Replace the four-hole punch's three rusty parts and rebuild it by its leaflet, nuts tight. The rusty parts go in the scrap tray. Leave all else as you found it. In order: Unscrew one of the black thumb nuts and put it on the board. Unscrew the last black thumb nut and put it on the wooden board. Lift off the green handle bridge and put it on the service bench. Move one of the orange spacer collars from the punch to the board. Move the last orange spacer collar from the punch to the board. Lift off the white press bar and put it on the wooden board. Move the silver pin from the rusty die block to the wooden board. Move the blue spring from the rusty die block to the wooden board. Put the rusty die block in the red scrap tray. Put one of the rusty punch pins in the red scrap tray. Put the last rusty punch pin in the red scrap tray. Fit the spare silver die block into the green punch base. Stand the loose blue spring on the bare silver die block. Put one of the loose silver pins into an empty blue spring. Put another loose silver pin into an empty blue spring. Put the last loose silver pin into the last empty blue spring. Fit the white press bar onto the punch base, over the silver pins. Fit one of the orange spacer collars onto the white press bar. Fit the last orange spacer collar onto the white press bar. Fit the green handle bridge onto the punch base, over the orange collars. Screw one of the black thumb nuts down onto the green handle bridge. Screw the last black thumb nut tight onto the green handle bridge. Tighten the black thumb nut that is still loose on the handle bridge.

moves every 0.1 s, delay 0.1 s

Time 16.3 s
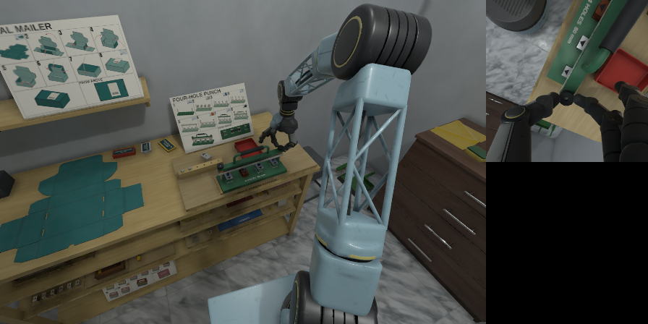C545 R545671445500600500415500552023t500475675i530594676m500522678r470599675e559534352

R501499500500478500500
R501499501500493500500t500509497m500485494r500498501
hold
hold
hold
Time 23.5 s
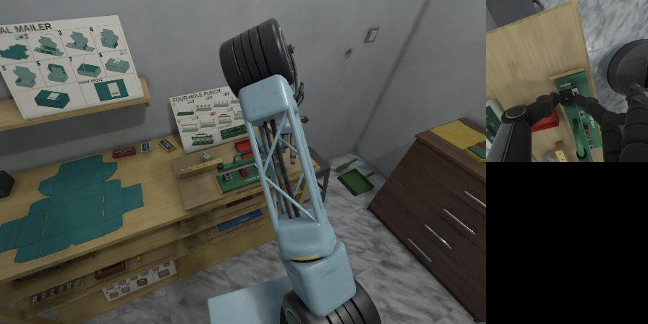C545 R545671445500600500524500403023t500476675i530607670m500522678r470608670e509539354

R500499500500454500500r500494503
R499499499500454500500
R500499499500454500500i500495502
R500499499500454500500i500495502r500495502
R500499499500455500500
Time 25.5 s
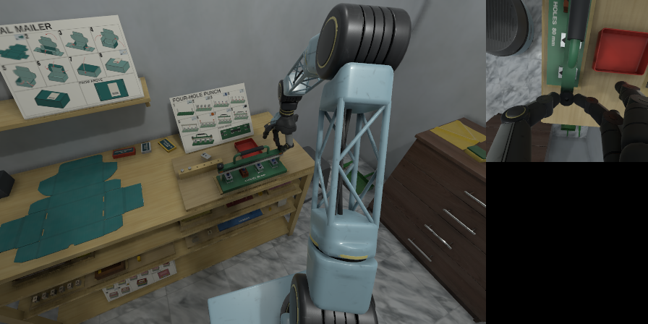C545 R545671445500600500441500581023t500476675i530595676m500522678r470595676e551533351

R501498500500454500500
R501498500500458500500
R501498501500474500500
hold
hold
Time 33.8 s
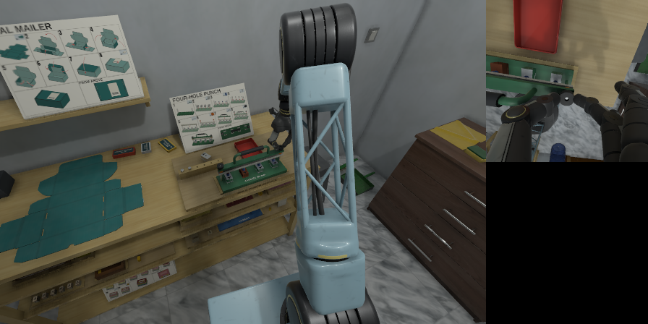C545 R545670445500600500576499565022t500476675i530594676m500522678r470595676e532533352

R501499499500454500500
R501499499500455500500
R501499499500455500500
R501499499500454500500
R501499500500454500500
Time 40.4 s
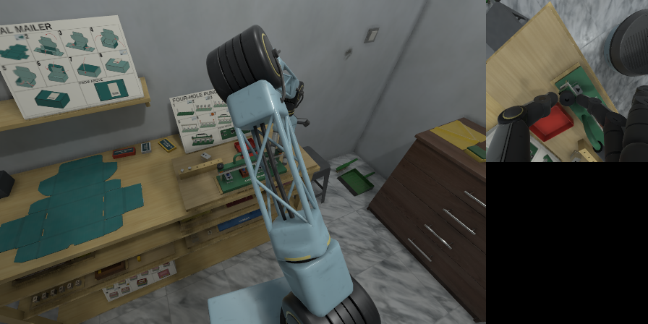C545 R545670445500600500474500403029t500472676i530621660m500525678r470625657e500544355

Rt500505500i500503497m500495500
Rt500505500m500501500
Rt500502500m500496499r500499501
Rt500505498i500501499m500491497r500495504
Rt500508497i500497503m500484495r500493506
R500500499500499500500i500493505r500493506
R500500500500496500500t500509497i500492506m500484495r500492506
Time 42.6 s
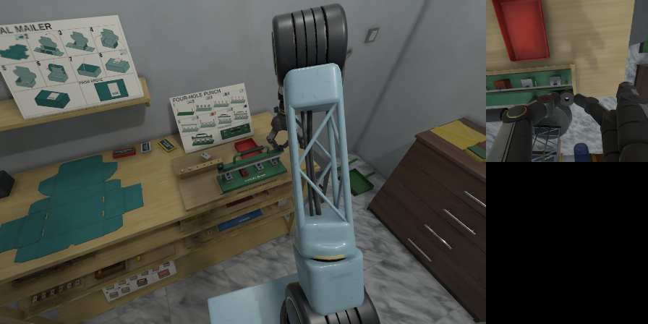C545 R545670445500600501591499543022t500476676i530601674m500522678r470595676e529533352

R501499499499454500500
R501499499500454500500
R501499499500454500500
R501499500500454500500
R501499500500455500500
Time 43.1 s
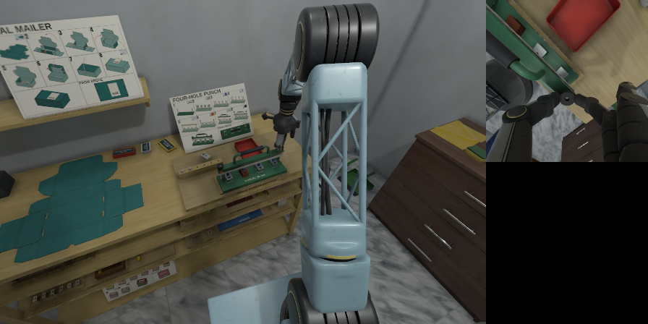C545 R545670445500600500524500597022t500476676i530601674m500522678r470595676e540532352

R501499500500455500500
R501499500500454500500
R501499500500454500500
R501499500500454500500e523502500
R501499501500454500500
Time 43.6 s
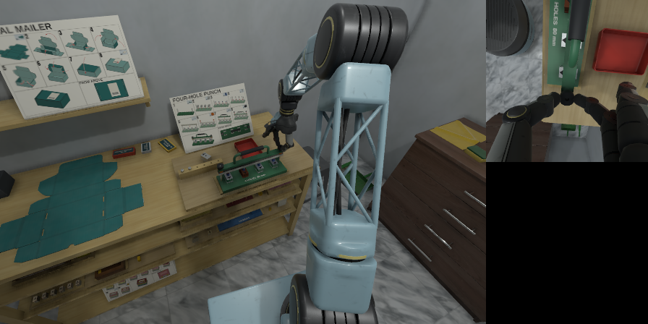C545 R545670445500600500441500581022t500476676i530601674m500522678r470595676e550532351

R501499501500455500500
R500499501500458500500
R500499501500474500500
R500499501501491500500
hold
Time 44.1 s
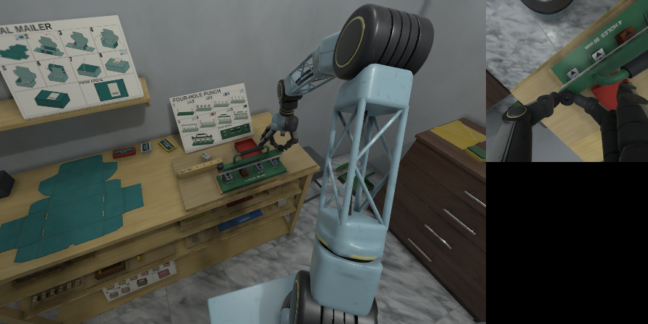C545 R545670445500600499403501526022t500476676i530601674m500522678r470595676e557534351

R500499501500501501500
R500499501
hold
Rt500507497i500505497m500489496
Rt500502499i500502499m500496499
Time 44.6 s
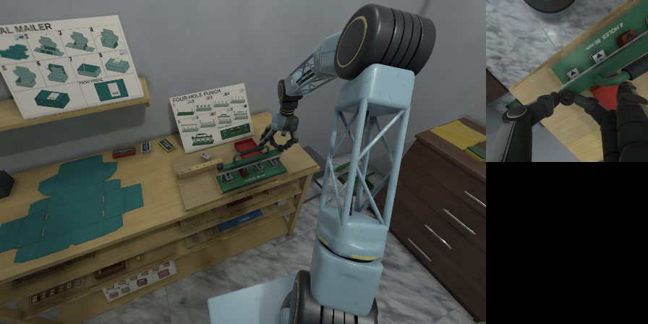C545 R545670445500600500403500525022t500476676i530602674m500522678r470595676e558534352

Rt500499500i500500501m500501500
hold
Rt500499500m500501500
Rm500501500
Rt500497500i500504498m500503500r500505497
Rt500495500i500511493m500504500r500513493
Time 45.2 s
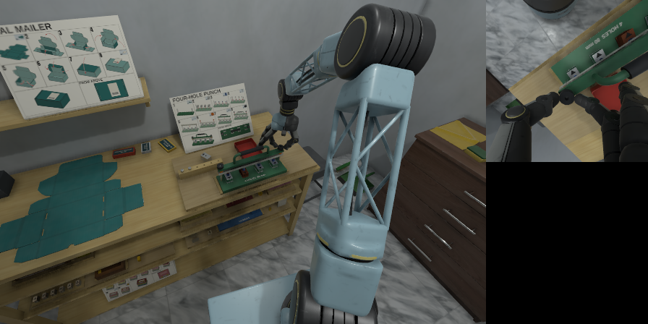C545 R545670445500600500403500526027t500474676i530602674m500525679r470596676e558534351

Ri500513492r500520489
Rt500498500i500517488r500519488
Rr500516489
R500500500500503500500i500509492r500510492
R500500500500509500500i500505496r500507494
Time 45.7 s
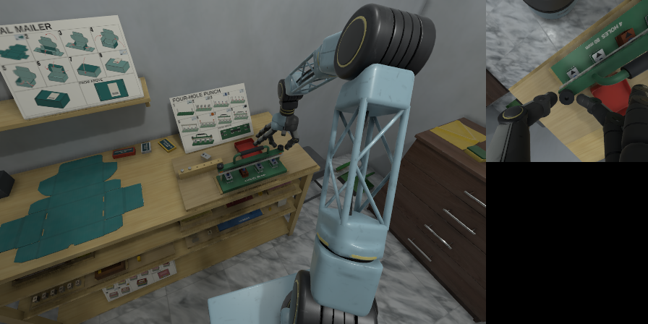C545 R545670445500600500404500528034t500470676i530619662m500528679r470622660e558534352

R500499500500523500500i500505496
R500500500500538500500r500504496
R500500500500545500500i500505496r500503497
R500500499500546500500
R500500499499546500500
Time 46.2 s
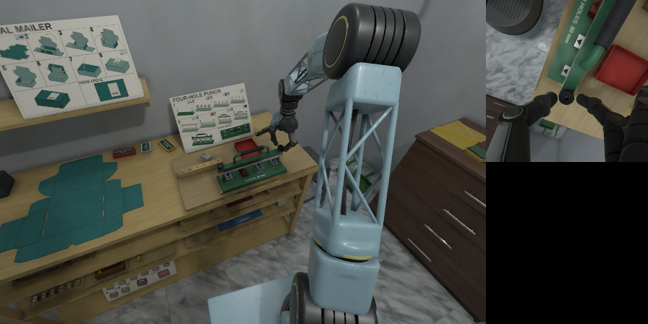C545 R545670445500600500443500582034t500470676i530624658m500528679r470620661e549532351

R500500500499546500500r500503497
R500500500500546500500i500502498
R500500499500545500500r500503497
R500500499500545500500r500503497
R500500500500546500500i500503497r500503497
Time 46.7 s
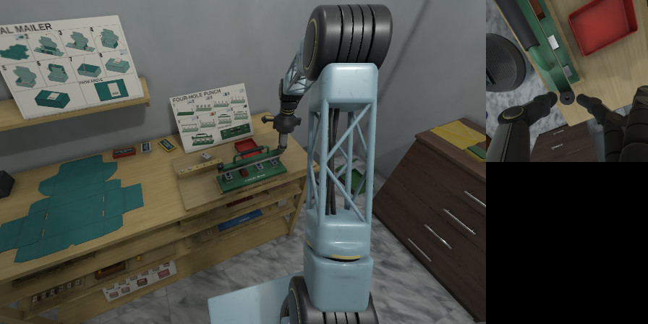C545 R545670445500600500527500596034t500470676i530622659m500528679r470618663e539532352

R500500500500546500500r500503497
R500500500500545500500
R500500500500545500500r500505496
R500500500500545500500
R500500500500546500500
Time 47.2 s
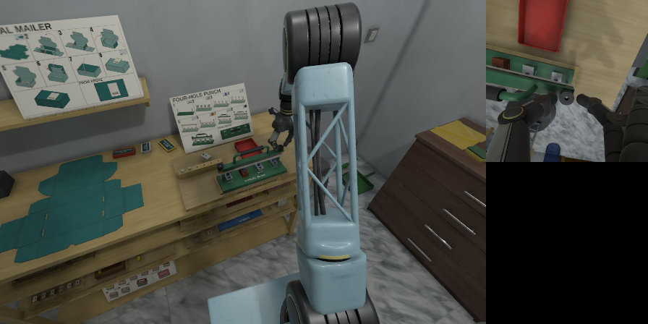C545 R545670445500600500592500540034t500470676i530622659m500528679r470618663e529533352

R500500500500546500500r500505496
R500500500500545500500r500505496
R500500500500545500500
R500501500500546500500
R500501500499546500500
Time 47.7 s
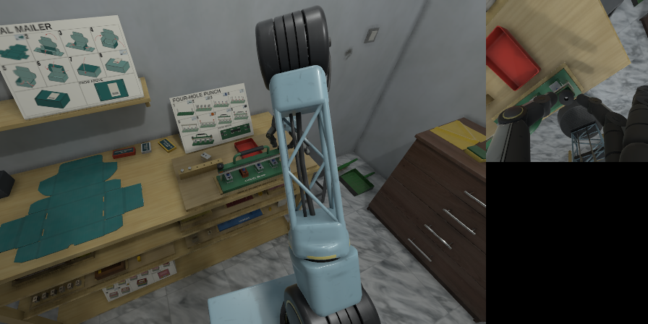C545 R545670445500600500589500454034t500470676i530622659m500528679r470624657e518536353

R500500500499545500500
R500500500500545500500
R500500500500546499500
R500500500500546499500
R500501500500545500500
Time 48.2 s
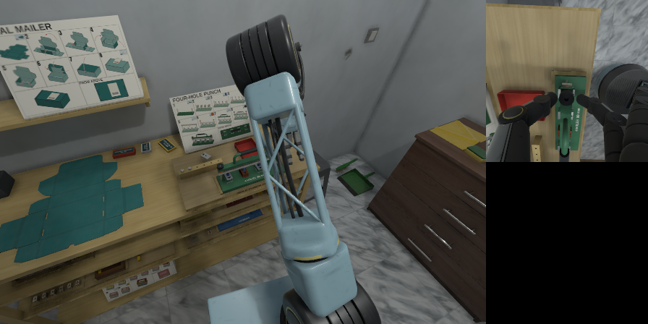C545 R545670445500600500521500402034t500470676i530622659m500528679r470625657e506540354

R501500500500545500500
R501500500500533500500
R499500500500514500500
hold
hold
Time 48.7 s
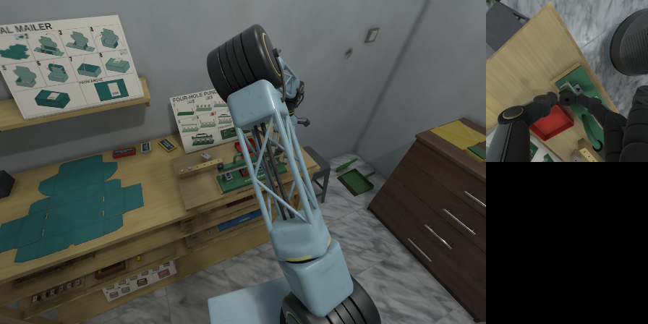C545 R545670445500600500474500404034t500470676i530622659m500528679r470625657e500543354

R500501500t500501500i500502498m500498500
R500502500500500500500t500505500m500495500
R500502499t500506500m500494500
R499501499500497500500t500506500i500503497m500494500
R500500500500491500500t500506500m500494500
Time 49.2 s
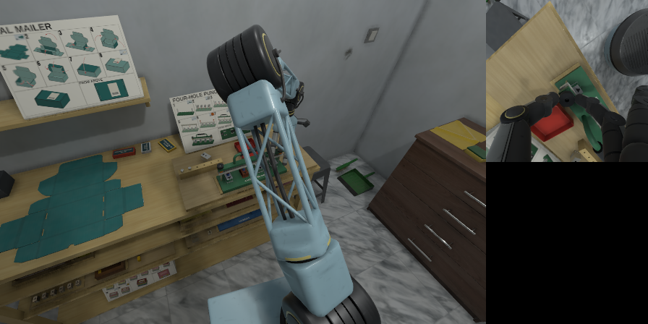C545 R545670445500600500475500403026t500474676i530621660m500523679r470625657e500543355

R500500500500476500500t500503499m500495498
R500500500500462500500t500507497i500501499m500489495r500496503
R500500500500455500500t500511496i500497502m500483493r500493506
R500500500500454500500t500512495i500493505m500482493r500493506
R500499500500454500500t500512496i500493506r500492506
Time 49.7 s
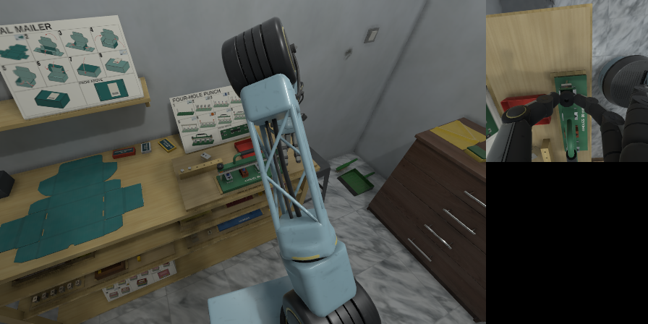C545 R545670445500600500542500409022t500476676i530615665m500521678r470619662e509539354

R500499500500454500500i500495503r500492506
R499499499500454500500i500498501r500492506
R500499499500455500500i500497502m500482493r500492505
R500499499500455500500i500493504r500492505
R500499499500454500500r500492505
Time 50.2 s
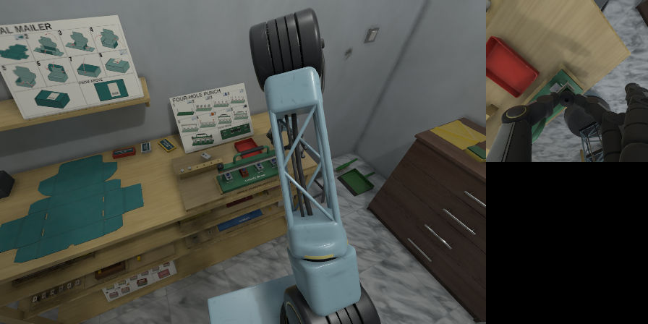C545 R545671445501600500597499475022t500476676i530608670m500522678r470607670e520535353

R500498499500454500500i500496502r500492505
R500499499500454500500i500496502r500493504
R500499499500454501500i500496502r500496502
R500498499500455501500
R500498499500455500500i500496502r500498501
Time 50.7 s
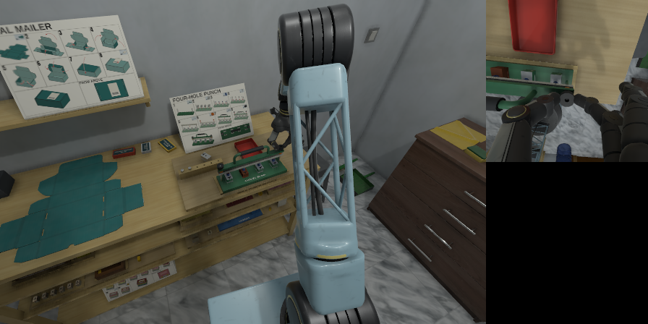C545 R545671445500600500581500559022t500476676i530600674m500522678r470599675e531533352

R500498499500454500500
R501498499500454500500
R501498499500455500500
R501498500500455500500i500498500r500499500
R501498500500454500500
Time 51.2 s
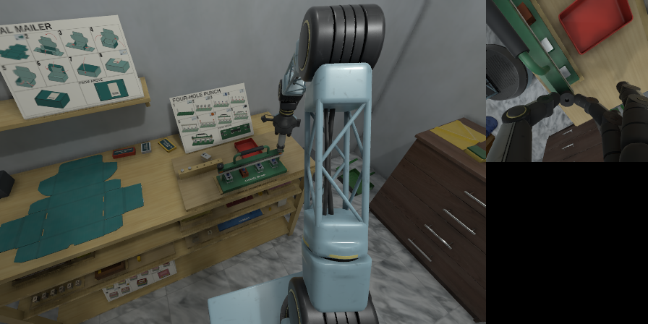C545 R545670445500600500506500600022t500476676i530597676m500522678r470597676e541532352

R501498500500454500500i500498501r500499500
R501498500500454500500r500498501e523501499
R500500500500454500500
R500501500500455500500
R500500500500455500500
